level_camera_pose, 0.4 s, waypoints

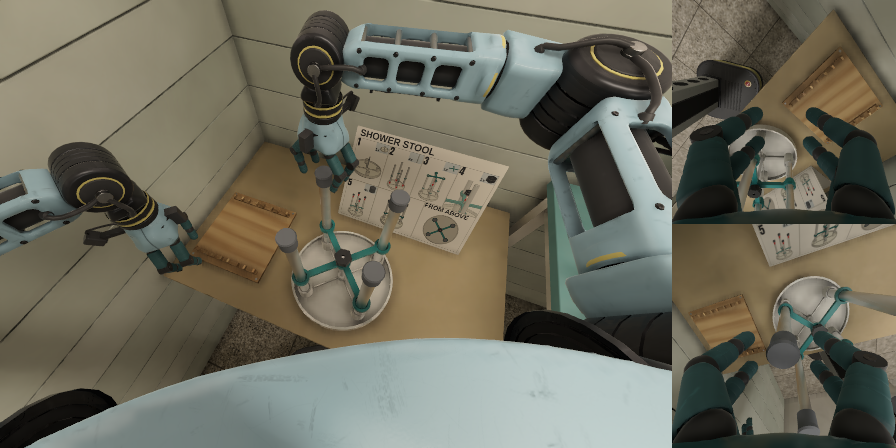R -23 386 345, -3 100 0, 79 2 -61, 60, tips 19 -38 131, 19 39 131, -19 38 131, -19 -39 131. L -304 465 207, 1 100 0, -38 1 92, 44, tips 19 30 131, 19 -30 131, -19 -30 131, -19 30 131. Base. Camera 746, 0 87 50, 100 0 0
R494596336497600500579502439060t500500500i500500500m500500500r500500500 L424616302501600500462501592044t500500500i500500500m500500500r500500500 B500500500

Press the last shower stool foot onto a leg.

R509582343497600500580502440060t500499500r500499500 L424616302500600500462501592044t500501500
